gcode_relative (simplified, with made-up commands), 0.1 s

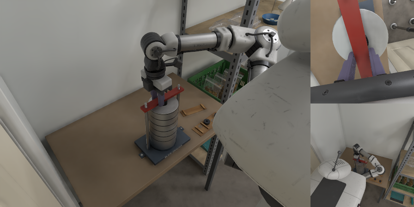R 584 25 270, -1 -7 -100, -100 -1 1, 27. Base. Camera 116 394 809, 58 -44 -68, -62 -79 -2

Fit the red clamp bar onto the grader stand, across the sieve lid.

G91 G1 X0.0 Y0.0 Z-0.7 A0.0 B0.0 C0.0 S44.2
